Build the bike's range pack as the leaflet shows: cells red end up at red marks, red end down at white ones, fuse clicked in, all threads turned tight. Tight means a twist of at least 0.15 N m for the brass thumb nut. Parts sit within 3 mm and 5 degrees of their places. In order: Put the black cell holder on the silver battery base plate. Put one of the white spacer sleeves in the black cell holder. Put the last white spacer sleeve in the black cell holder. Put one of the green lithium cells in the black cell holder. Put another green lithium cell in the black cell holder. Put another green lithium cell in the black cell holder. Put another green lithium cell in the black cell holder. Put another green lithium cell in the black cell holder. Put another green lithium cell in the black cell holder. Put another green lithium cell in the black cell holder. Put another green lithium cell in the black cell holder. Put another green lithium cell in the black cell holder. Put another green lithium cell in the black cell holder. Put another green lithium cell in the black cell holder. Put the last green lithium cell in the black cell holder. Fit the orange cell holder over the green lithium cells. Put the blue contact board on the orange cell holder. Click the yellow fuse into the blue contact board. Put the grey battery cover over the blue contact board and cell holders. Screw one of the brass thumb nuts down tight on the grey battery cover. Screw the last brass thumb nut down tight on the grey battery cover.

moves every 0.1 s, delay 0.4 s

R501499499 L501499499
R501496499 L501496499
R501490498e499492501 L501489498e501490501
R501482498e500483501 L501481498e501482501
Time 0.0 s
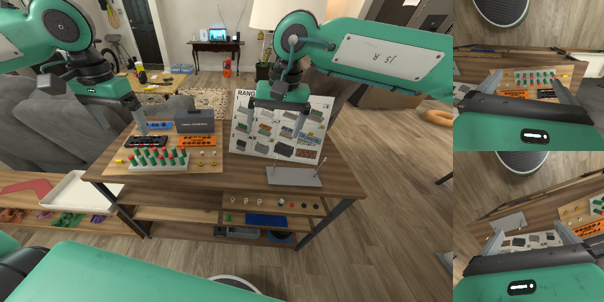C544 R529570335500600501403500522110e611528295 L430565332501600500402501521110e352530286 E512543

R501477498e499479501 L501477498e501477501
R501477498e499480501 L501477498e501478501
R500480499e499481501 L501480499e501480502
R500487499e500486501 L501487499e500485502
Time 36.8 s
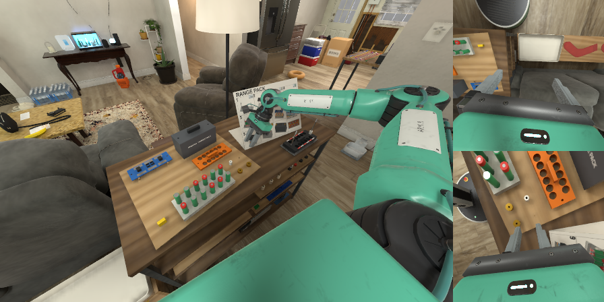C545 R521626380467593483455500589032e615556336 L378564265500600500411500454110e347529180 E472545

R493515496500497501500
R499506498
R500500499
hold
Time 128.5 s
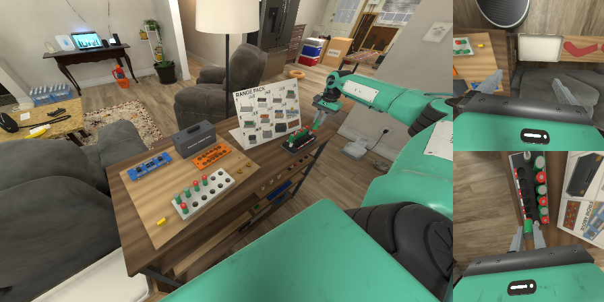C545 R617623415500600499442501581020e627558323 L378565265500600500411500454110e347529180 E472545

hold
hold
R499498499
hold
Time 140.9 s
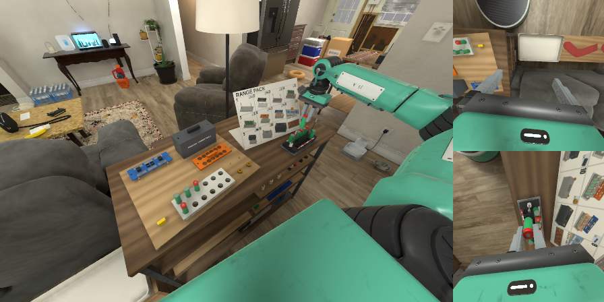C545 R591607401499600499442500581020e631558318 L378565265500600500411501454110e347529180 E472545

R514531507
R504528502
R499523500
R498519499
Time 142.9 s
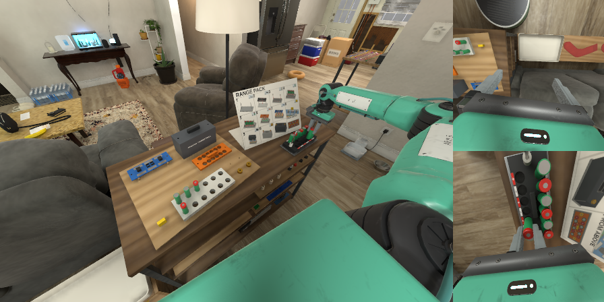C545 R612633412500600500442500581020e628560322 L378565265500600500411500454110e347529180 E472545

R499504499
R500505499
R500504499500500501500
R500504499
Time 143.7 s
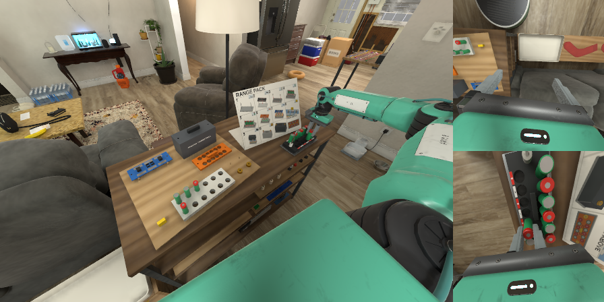C545 R612638412500600500442500581020e627560323 L378565265500600500411500454110e347529180 E472545

hold
R500499499501500500510
hold
hold
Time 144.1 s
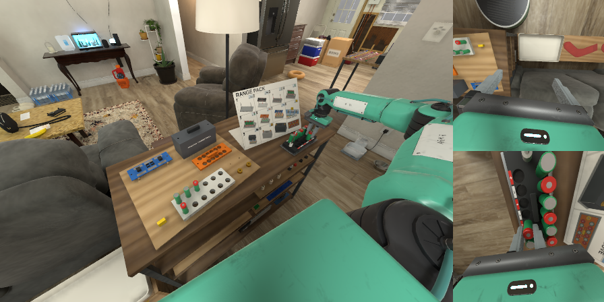C545 R612640412500600500442500581020e627560324 L378565265500600500411500454110e347529180 E472545

R500499498
R500495498
R500483499
R497471498
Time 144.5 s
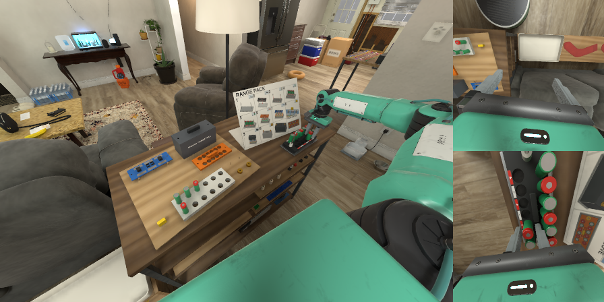C545 R612640412500600500442500581030e627561323 L378565265500600500411500454110e347529180 E472545

R489463493
R480461487
R469467480
R459475476499500500500
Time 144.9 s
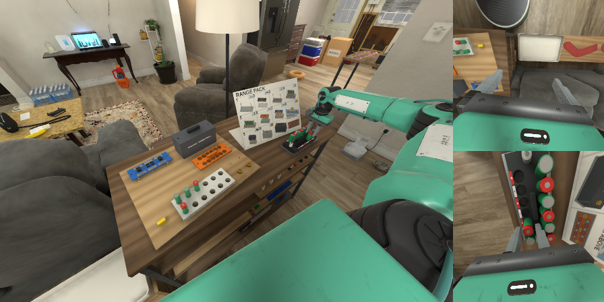C545 R612635412500600501442499581030e628560323 L378565265500600500411500454110e347529180 E472545

R454483473
R452488472e500496499
R452492472e498496501
R452494472e496495504
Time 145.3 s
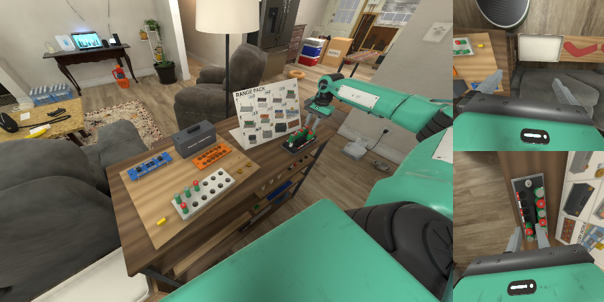C545 R601621406500600501442499581030e631560318 L378565265500600500411500454110e347529180 E472545

R451497471
R451499471499500500503
R452502471
R451503472
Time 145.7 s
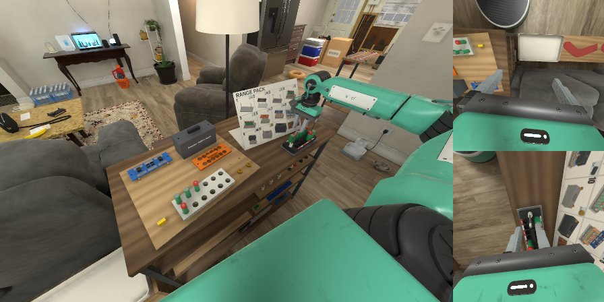C545 R580616395500600501442499581030e632559317 L378565265500600500411500454110e347529180 E472545

R451503472
R452503472e481487520
R452502472
R452502472
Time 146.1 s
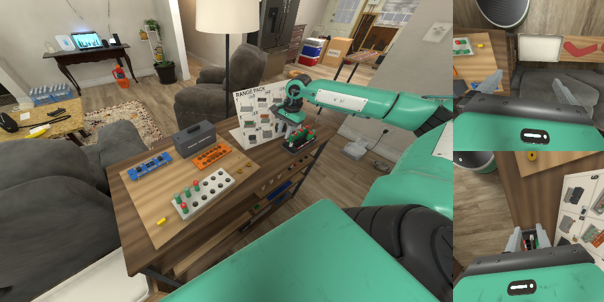C545 R559616383500600500442500582033e629557321 L378565265500600500411500454110e347529180 E472545

R452503471
R452502472e466487526
R453502472e462487526
R453502472e460488525
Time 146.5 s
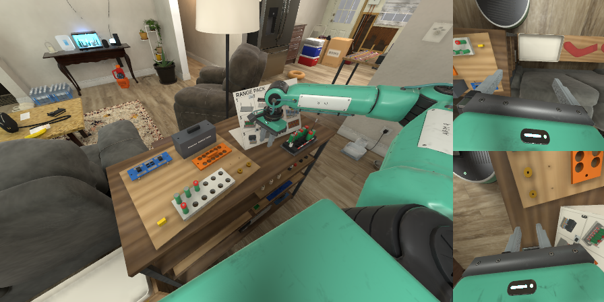C545 R538618372500600500442500582033e621552329 L378565265500600500411500454110e347529180 E472545

R453502472e457490524
R453502472e453491523
R452502472e450493522
R453503472e447493519
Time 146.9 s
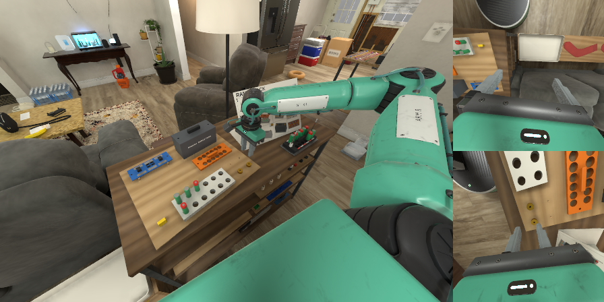C545 R516619360500600500442500581033e608547340 L378565265500600500411500454110e347529180 E472545

R453502473
R453502473
R453503472
R453504473500500500500e443498507
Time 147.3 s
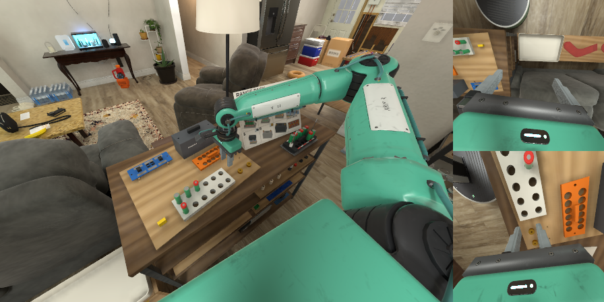C545 R495621348500600500442500581033e587543351 L378565265500600500411500454110e348529180 E472545

R456508474e443500503
R462512478
R476517486
R490517493
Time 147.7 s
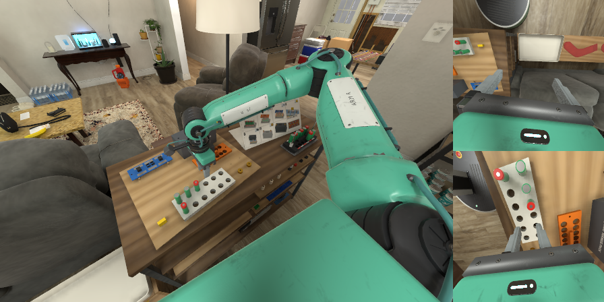C545 R476622338500600500442500581033e563541357 L378565265500600500411500454110e348529180 E472545

R499509498
R501502499
hold
hold
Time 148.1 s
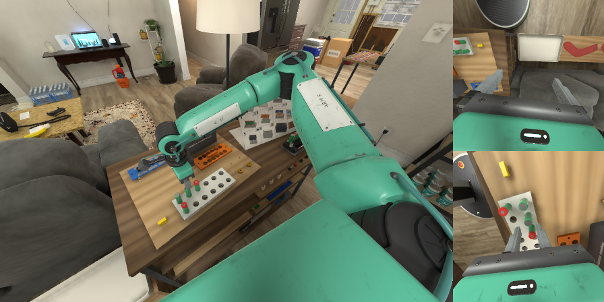C545 R460628328501600500442500582033e543543358 L378565265501600500411501454110e348529180 E472545

hold
hold
R503499501
R504500501
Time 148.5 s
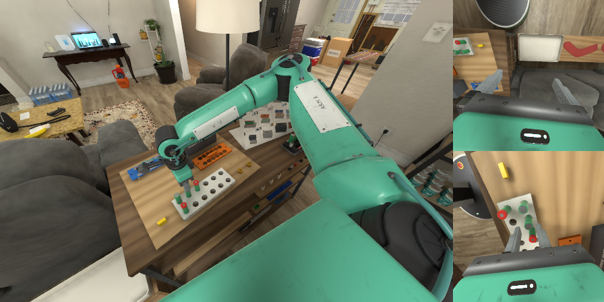C545 R459630328500600500442500581033e541544358 L378565265501600500411501454110e348529180 E472545

hold
hold
hold
R502507500
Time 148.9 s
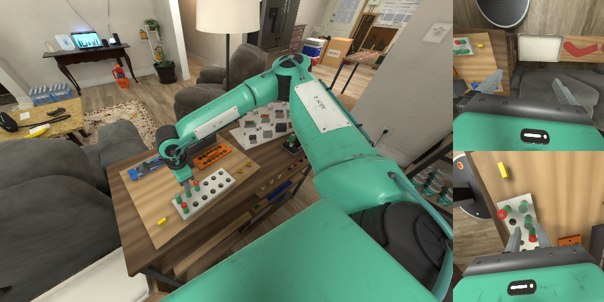C545 R459630328500600500442500581033e541544358 L378565265501600500411501454110e348529180 E472545

R503514500
R503516500
R502515500
R501514499
R501512499
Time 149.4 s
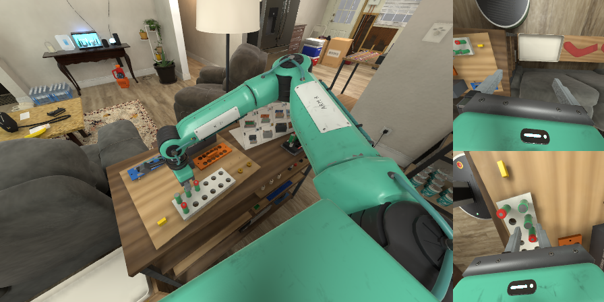C545 R460631329500600500442500581033e542545358 L378565265501600500411501454110e348529180 E472545

R501507500
R502502500
hold
R501499499500500500477
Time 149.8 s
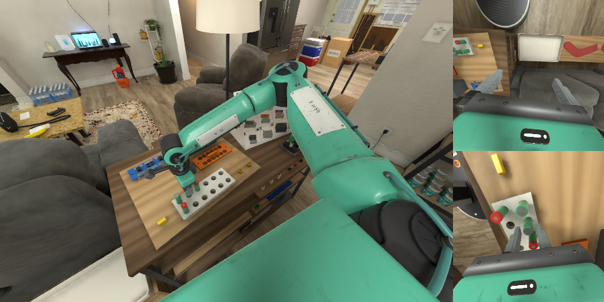C545 R460638329500600500442500581033e541549358 L378565265501600500411501454110e348529180 E472545

hold
hold
hold
hold
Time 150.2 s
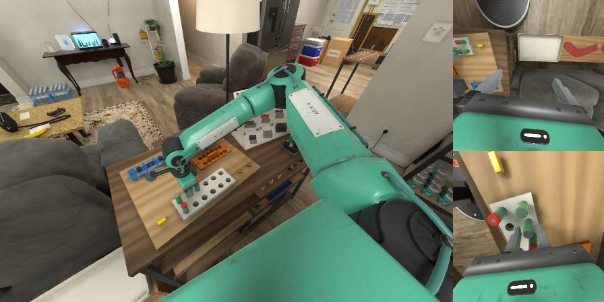C545 R460640329500600500442500581033e540551359 L378565265501600500411501454110e348529180 E472545

hold
R501488500e501490499
R502475500
R502465500
R505462501
R515459506
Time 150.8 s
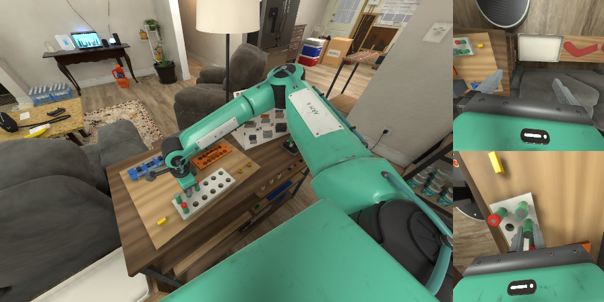C545 R460640328500600500442500581020e540551359 L378565265501600500411501454110e348529180 E472545

R527461511
R538472516
R546484520e552494495
R549493521e555500493
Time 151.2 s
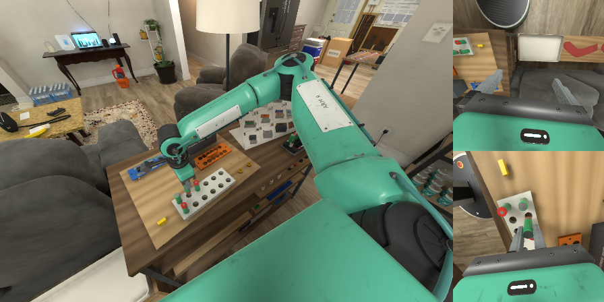C545 R461627329500600500442500581020e544543358 L378565265501600500411501454110e348529180 E472545

R550498521e555505490
R549501522e553509488
R549500522e552510485
R550501521e552509481
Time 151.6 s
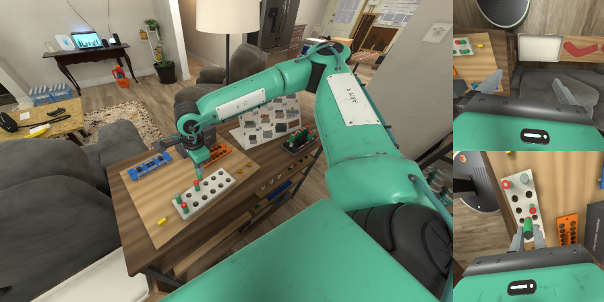C545 R476615336500600500442500581020e563537356 L378565265501600500411501454110e348529180 E472545

R549501521
R549500522
R549500522
R549500522
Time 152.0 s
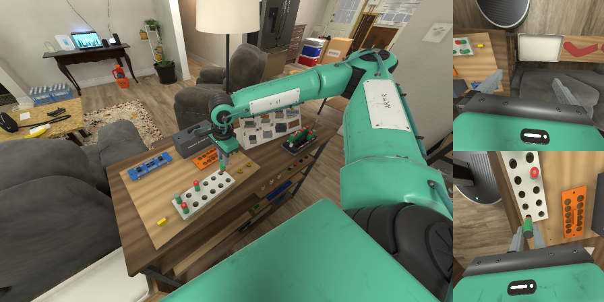C545 R494615344500600500442500581020e588541350 L378565265501600500411501454110e348529180 E472545

R549500522501500500500e537514472
R548499521e533513472
R548500521e528512473
R549500522
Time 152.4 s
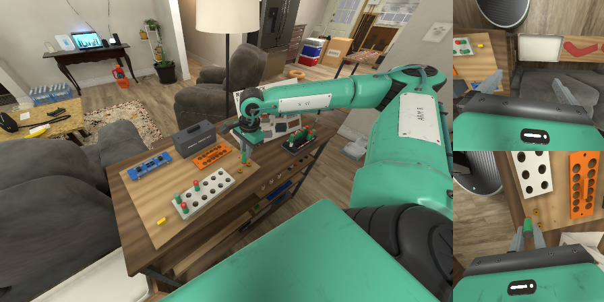C545 R519615355500600500442500581020e609547339 L378564265501600500411501454110e348529180 E472545

R548499522
R548500522
R548500523
R547500525
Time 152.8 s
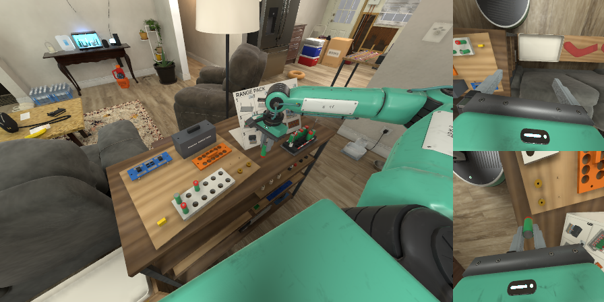C545 R540616364500600500442500581020e625553326 L378565265501600500411501454110e347529180 E472545

R546500526
R545500528
R543499530
R541499532
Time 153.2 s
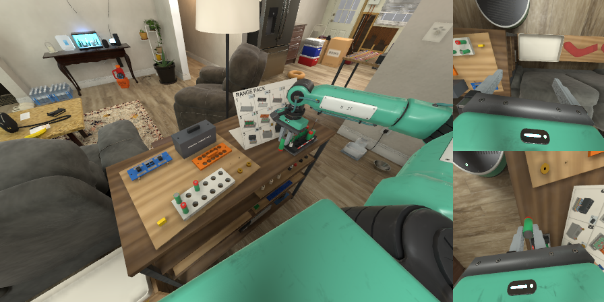C545 R562616374500600500442500581020e633560315 L378564265500600500411501454110e347529180 E472545

R541500534
R539502535
R538504535
R533510532e488492516
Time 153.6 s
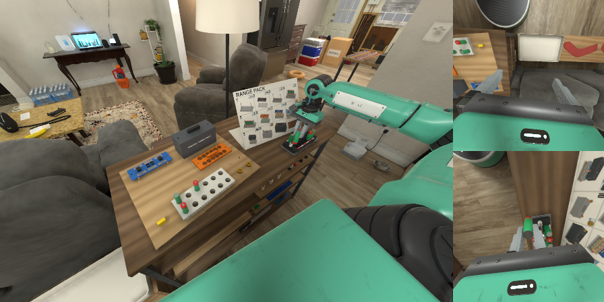C545 R582617386500600500442500581020e636562311 L378564265500600500411501454110e347529180 E472545

R526517526e488493516
R515522515e491497512
R505525505e494499507
R500523501
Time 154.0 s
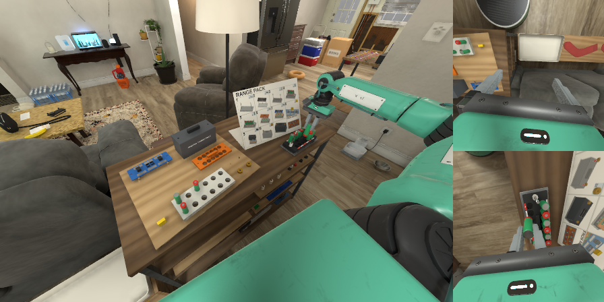C545 R600618401500600499442501582020e633561315 L378564265500600500411500454110e347529180 E472545

R498518500
R498511499
hold
hold
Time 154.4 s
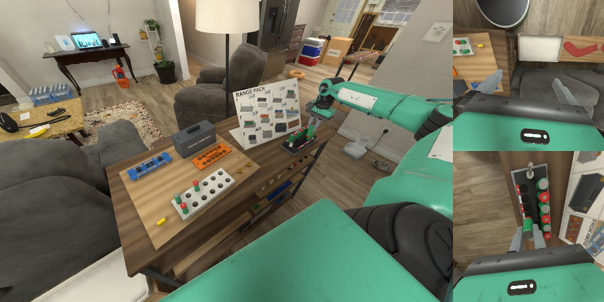C545 R608628408501600499442501581020e630559319 L378565265500600500411500454110e347529180 E472545

hold
hold
hold
R498498498
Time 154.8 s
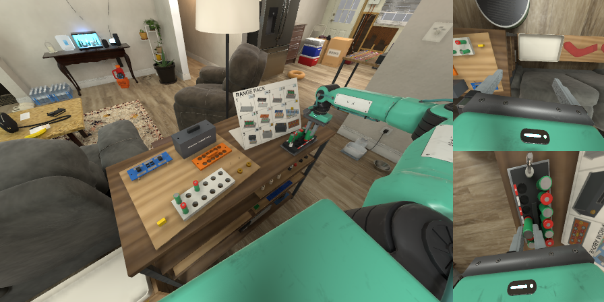C545 R608634409501600500442500581020e629559321 L378565265500600500411500454110e347529180 E472545

R498497497
hold
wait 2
R500500499
R500502499
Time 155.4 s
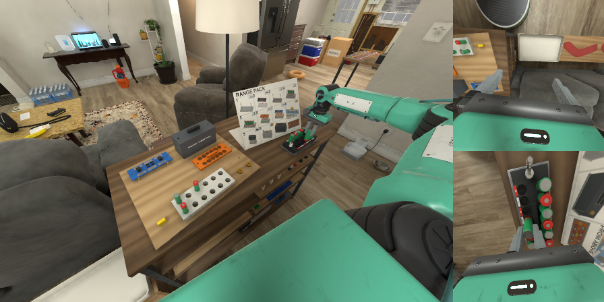C545 R607634409501600500442500581020e630559320 L378565265500600500411500454110e347529180 E472545

R500503499
R500504499
R500504499
R499504499
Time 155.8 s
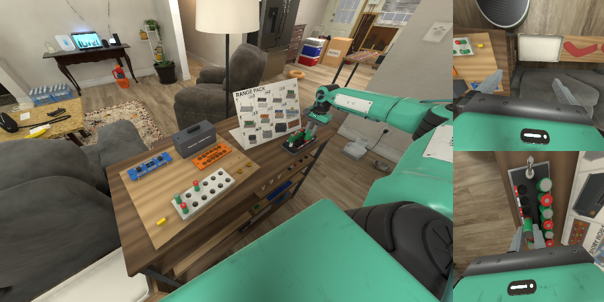C545 R607634408500600500442500581020e630559320 L378565265500600500411500454110e347529180 E472545

R499504499
R500504499
R500504499
R500504499
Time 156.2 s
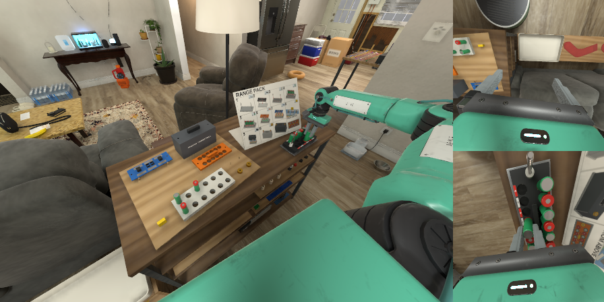C545 R607636409501600500442500581020e629560321 L378565265500600500411500454110e347529180 E472545

R500504499
R499502499
hold
hold
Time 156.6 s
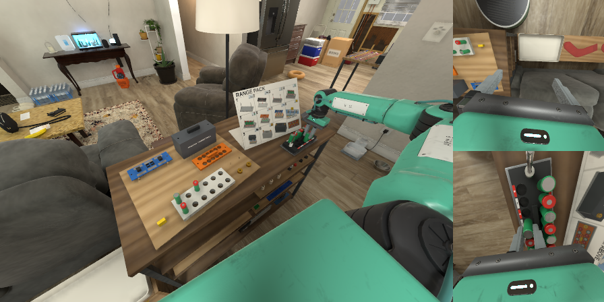C545 R607639409501600500442500581020e629560321 L378565265500600500411500454110e347529180 E472545

R500501499500500500510
hold
R500500499
hold
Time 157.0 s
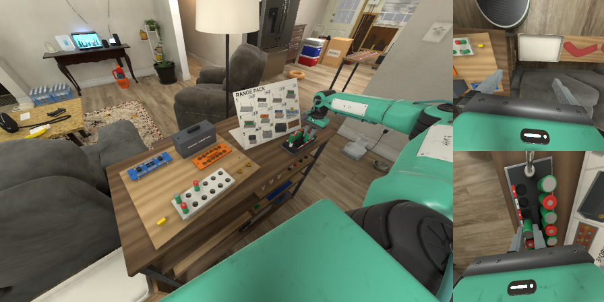C545 R607640409501600500442500581020e628560322 L378565265500600500411500454110e347529180 E472545

R500496498
R499486498
R499473498
R495461496
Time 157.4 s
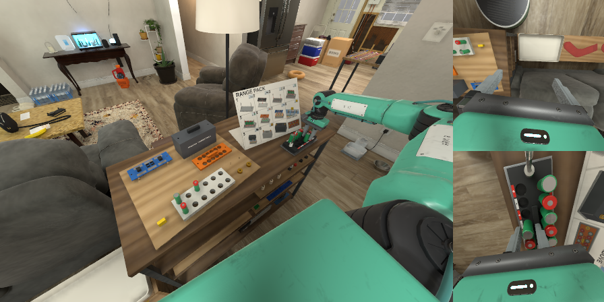C545 R607640409501600500442501581030e628560322 L378565265500600500411500454110e347529180 E472545

R489456493
R477460487
R465467480
R457478476
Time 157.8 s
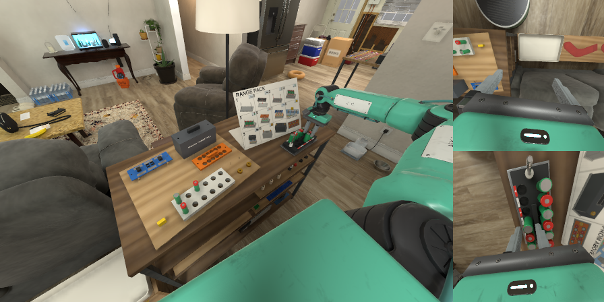C545 R607633408501600500442500581030e629560320 L378565265500600500411500454110e347529180 E472545

R453488473
R451494472
R451497473e494493506
R451499472
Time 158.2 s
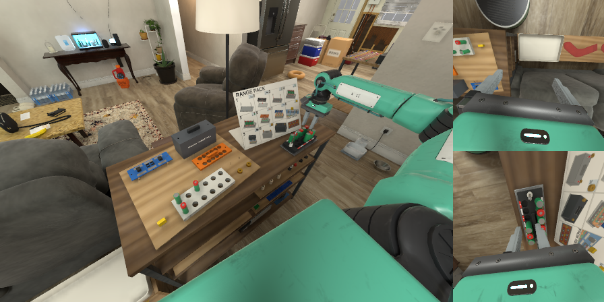C545 R595617402501600501442500582030e632559317 L378565265500600500411500454110e347529180 E472545

R451499472499500501503
R451501472
R451502473
R452503473e482488519
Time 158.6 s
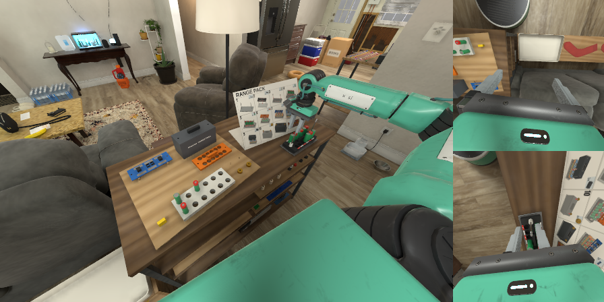C545 R574615391501600501442500582030e631558318 L378565265500600500411500454110e347529180 E472545

R451504472
R452503473
R452503473
R452503473
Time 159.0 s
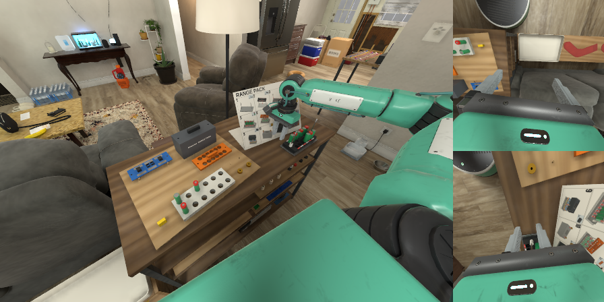C545 R552615380501600500442500582033e627556323 L378565265500600500411500454110e347529180 E472545

R452504473e465487526
R453503473e463486525
R453503473e458490525
R452504472e456491524
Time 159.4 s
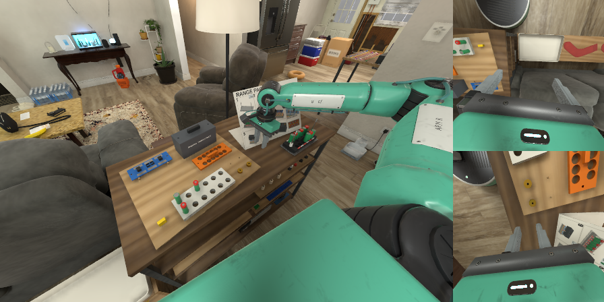C545 R531617369501600500442500582033e617550333 L378564265500600500411500454110e347529180 E472545

R452503473e452490522
R452503474
R453503474
R453504473
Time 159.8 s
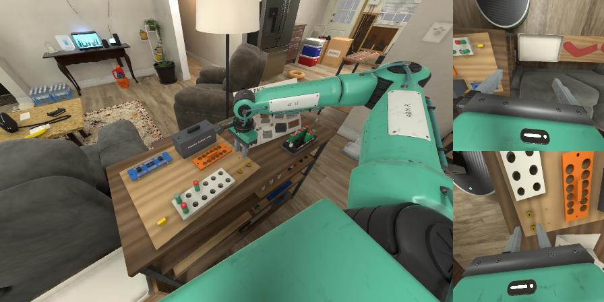C545 R509619357501600500442500582033e601545344 L378565265500600500411500454110e348529180 E472545

R453505474500500501503e444497512
R455509475
R460512477
R473517484
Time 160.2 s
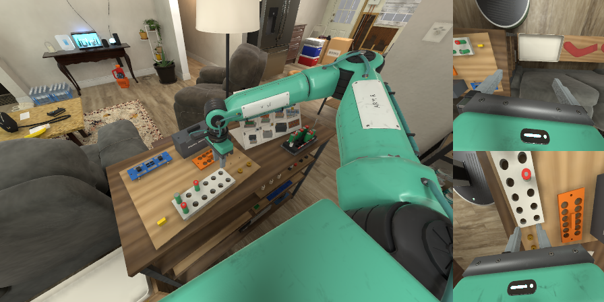C545 R488620346500600500442500582033e580541353 L378564265500600500411500454110e348529180 E472545

R487518492
R497511497
hold
hold
